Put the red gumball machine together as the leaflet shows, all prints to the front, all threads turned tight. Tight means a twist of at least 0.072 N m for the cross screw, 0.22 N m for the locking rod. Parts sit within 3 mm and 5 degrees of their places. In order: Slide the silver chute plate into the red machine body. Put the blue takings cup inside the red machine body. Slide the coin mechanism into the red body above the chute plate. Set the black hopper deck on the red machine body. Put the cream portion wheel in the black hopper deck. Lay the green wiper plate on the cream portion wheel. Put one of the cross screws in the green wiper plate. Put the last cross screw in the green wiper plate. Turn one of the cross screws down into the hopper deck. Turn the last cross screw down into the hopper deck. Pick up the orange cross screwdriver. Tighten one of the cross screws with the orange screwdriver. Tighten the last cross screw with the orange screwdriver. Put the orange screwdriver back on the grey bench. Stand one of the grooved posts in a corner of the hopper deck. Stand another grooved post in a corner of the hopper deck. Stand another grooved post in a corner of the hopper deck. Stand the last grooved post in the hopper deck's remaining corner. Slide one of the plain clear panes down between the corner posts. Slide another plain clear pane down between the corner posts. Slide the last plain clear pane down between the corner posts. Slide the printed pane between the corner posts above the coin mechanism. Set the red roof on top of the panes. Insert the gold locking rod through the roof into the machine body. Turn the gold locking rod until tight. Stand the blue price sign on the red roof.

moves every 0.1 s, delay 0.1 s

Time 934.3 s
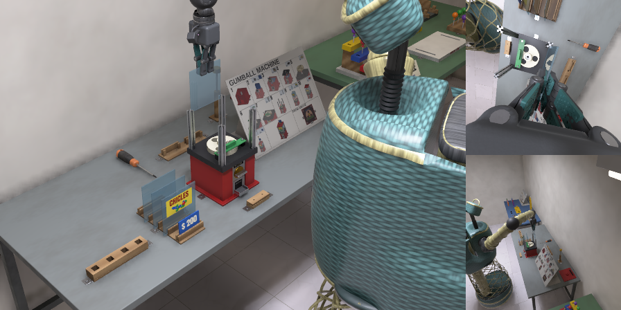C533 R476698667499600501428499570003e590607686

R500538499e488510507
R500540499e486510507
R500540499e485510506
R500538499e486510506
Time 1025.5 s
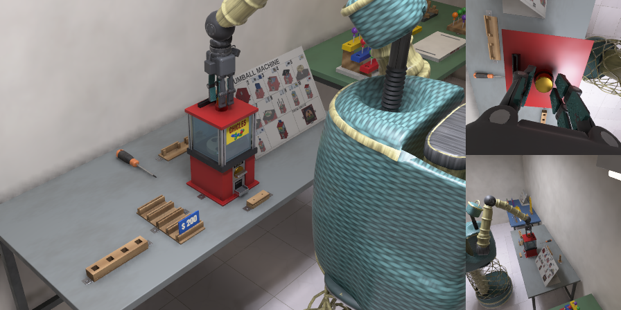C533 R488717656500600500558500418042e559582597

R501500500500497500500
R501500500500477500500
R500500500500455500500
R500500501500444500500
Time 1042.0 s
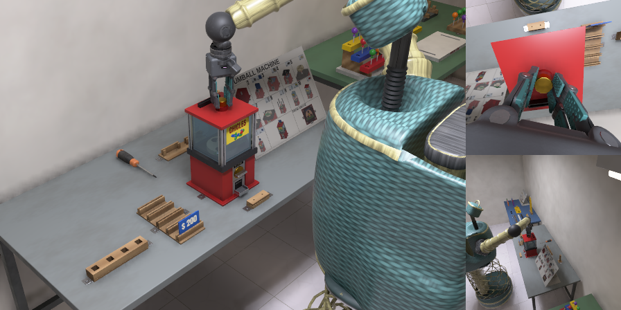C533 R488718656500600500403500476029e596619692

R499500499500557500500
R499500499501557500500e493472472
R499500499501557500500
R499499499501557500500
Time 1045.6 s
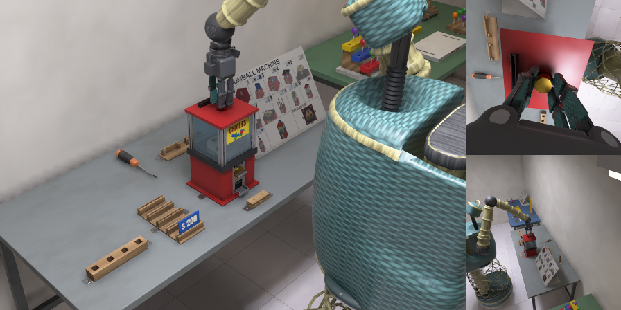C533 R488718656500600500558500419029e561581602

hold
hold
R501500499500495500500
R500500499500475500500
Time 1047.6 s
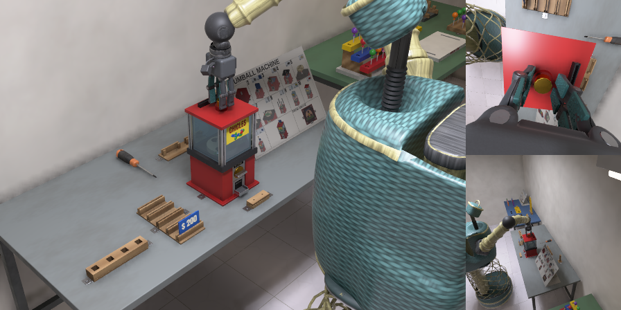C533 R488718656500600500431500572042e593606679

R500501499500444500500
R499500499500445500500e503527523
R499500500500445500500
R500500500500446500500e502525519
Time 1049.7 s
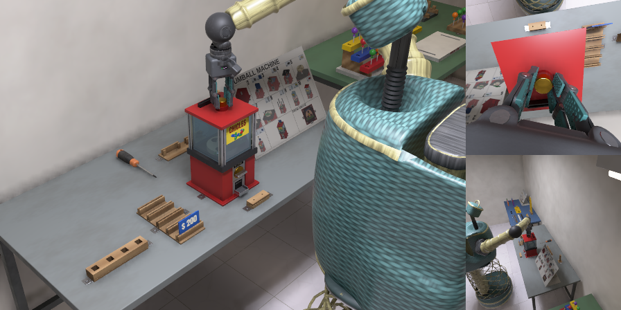C533 R488718656500600500403500474030e596621693

R499500500501557501500
R499499500501557500500e494473474
R499499500501558498500
R499499500501559500500
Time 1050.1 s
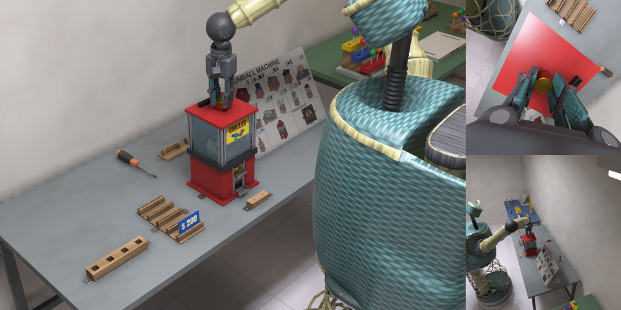C533 R488718656500600500416500555030e594610684

R499499500501559501500e491470464
R499499500500559500500
R499499500500559500500e488473459
R499499500501559500500
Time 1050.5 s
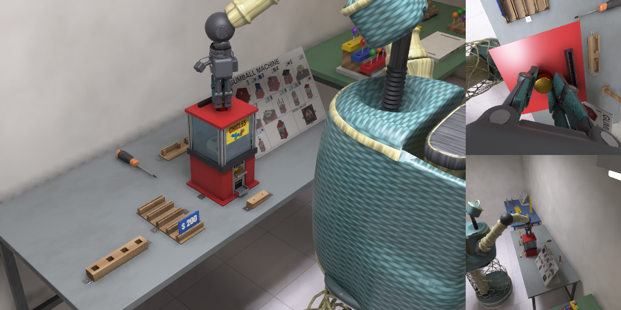C533 R488718656500600499488501599030e590598669

R499499499502559500500e483473451
R499499499502558500500
R499500500501558500500
R499500500501559500500
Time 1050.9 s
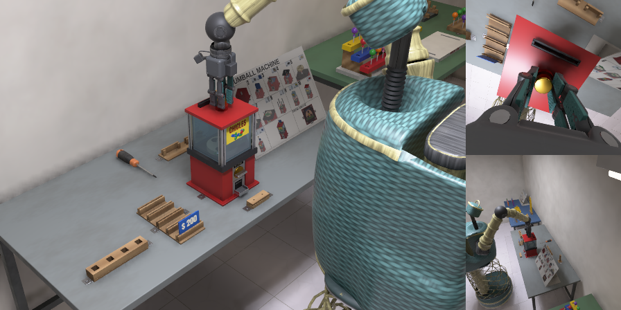C533 R488718656500600500569500573030e583587649

R499499500501559500500e478487449
R499499500501558500500
R499499500502556499500
R499499499502542499500
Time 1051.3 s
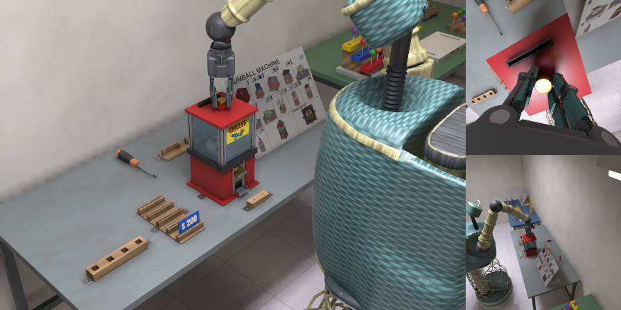C533 R488718656500600498600500494030e575581629

R499500500501525499500
R499500500500517500500e494500487
R499500500500514501500
R499500500500509501500
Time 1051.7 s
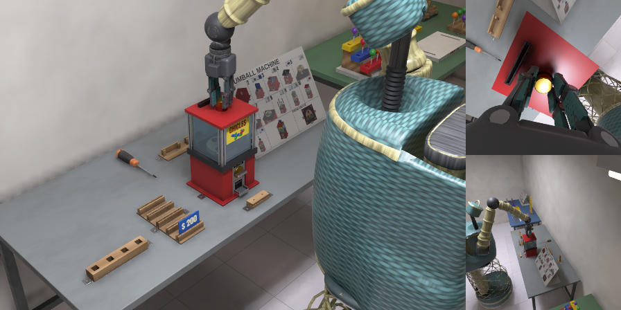C533 R488718656501600500587499450030e568580616

hold
hold
R499500500500501500516
hold
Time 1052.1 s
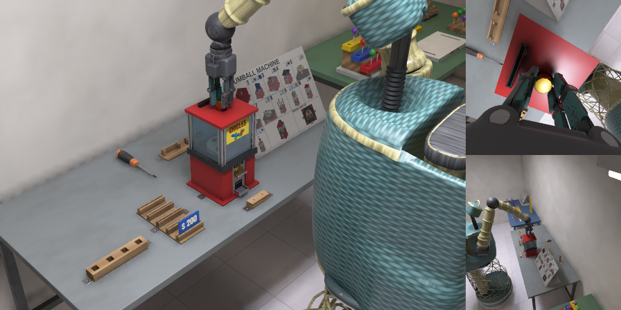C533 R488718656500600500583500444030e568580614

hold
R501500500
hold
hold
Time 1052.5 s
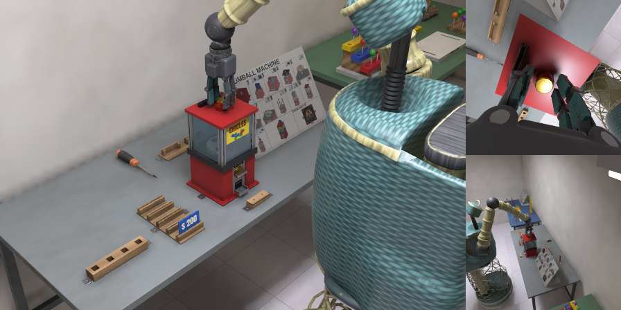C533 R488718656500600500583500444046e568580614

hold
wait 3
R499489499
R499480498500500500504
R499479496501499500500
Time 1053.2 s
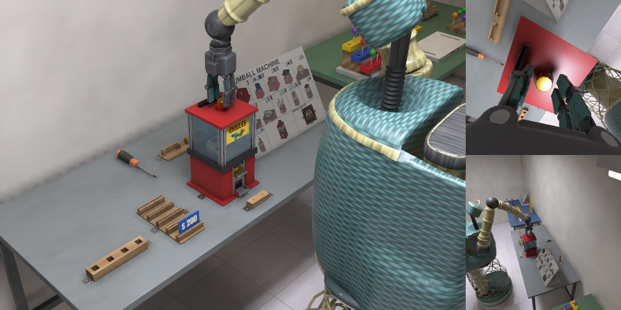C533 R487715656500600500583500444046e569580613

R498484494500497500500
R495489489500491500500
R493495482500483500500
R490498471500475500500
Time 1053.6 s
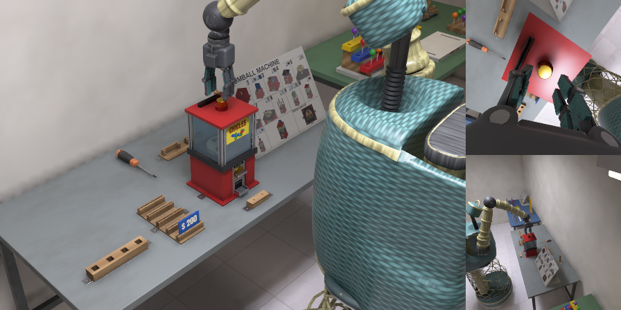C533 R486709652500600501588501452050e572578610

R487499462500468500500e504500511
R485500457500465499500e502501514
R484501457499464500500e499503514
R484502458499464500500e496505514
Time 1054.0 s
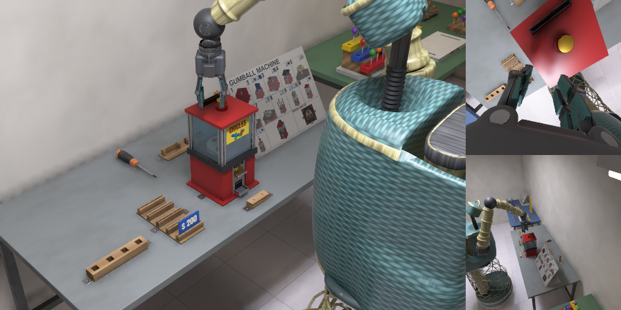C533 R480708635500600501600500500050e574578614

R485505459499464500500
R486513462499463500500
R487521467499463500500
R489529472499464500500
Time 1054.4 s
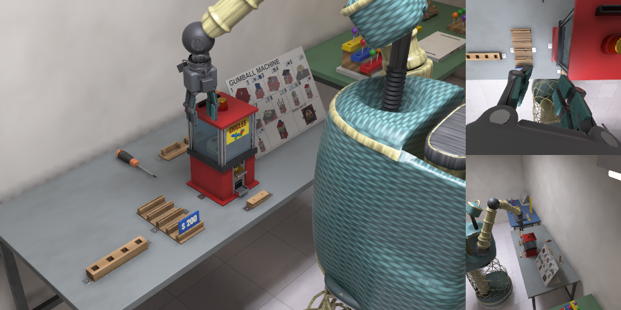C533 R474712617500600501584499554050e570580619

R491535476499464500500e473519524
R493539478499464500500e471523524
R493541480499464500500e469525521
R493543481499464501500e468526519
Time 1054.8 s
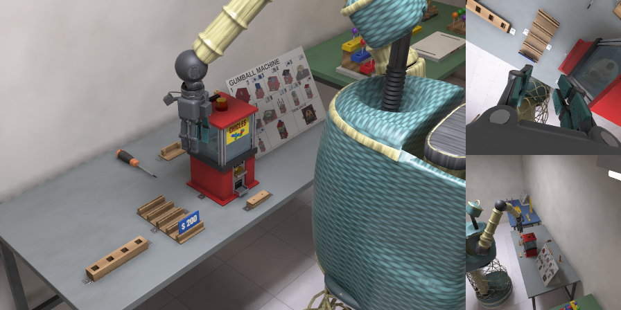C533 R470728607501600500543499590050e558589629

R494543483500464501500e468528517
R495543484500464501500
R495544485500464500500
R495544485500464500500
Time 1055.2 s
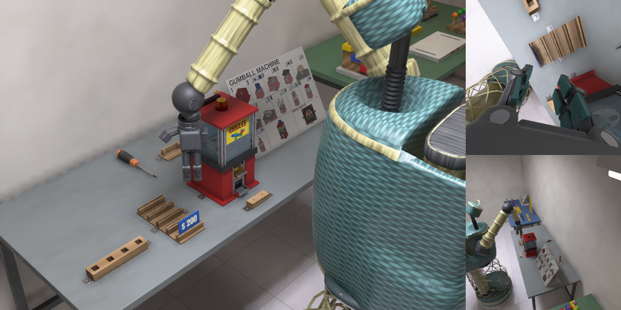C533 R467748599500600500488500599050e543601636

R495543486499464500500
R495539487499467501500e473533512
R496535489500472501500e476529508
R498525492500481500500e483521502
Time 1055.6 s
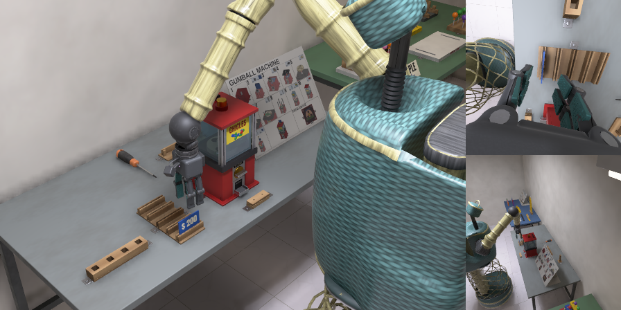C533 R465768593500600500436500577050e527619642

R499516495500489500500e490512500
R499507498500495501500
hold
hold
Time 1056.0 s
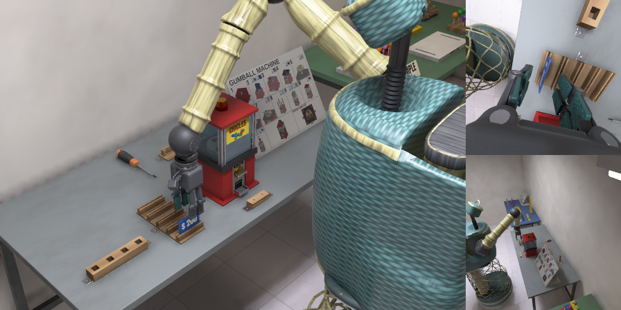C533 R464772592500600500428500569050e524623642

hold
hold
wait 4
R500507499500500500474
R500515499
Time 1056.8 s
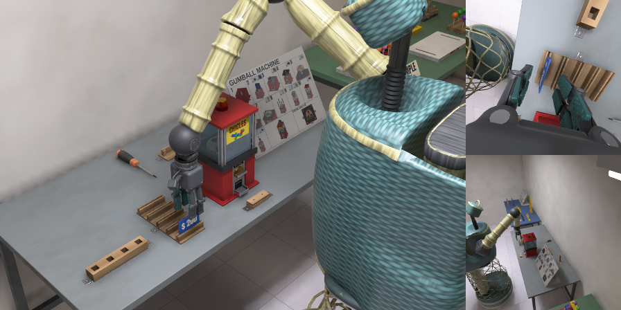C533 R464772592500600500428500570050e524623641

R500519499
R500520500500501500500
R500516500
R500510500
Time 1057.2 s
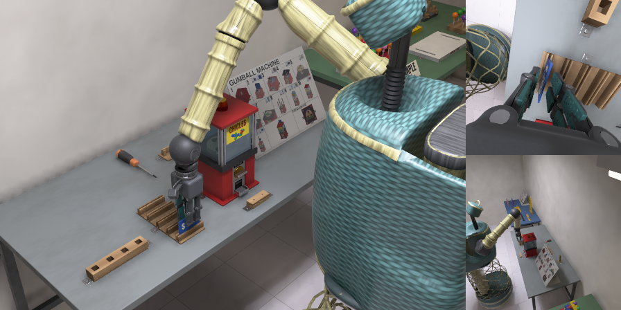C533 R464781591500600500429500570024e520627639

R501505500
hold
hold
R500500500500500500476
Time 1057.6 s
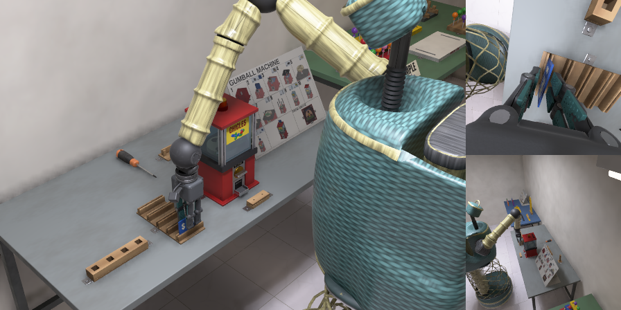C533 R464783591500600500429500570024e518628638

hold
hold
hold
R500499499
hold
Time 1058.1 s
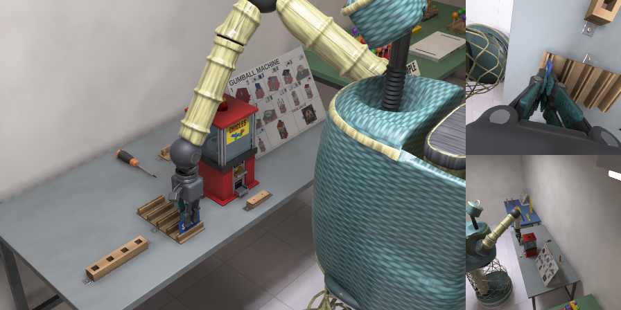C533 R464783591500600500429500570002e518628638

hold
hold
R500489500e507496507
R501476501e514489511
R502463505e522481514
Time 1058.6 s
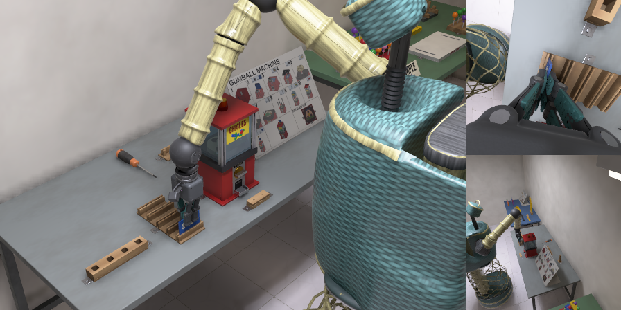C533 R464781591500600500429500570002e520627639

R502454509e528477518
R502450514e533477522
R503449518e535479523
R504450520e537481523
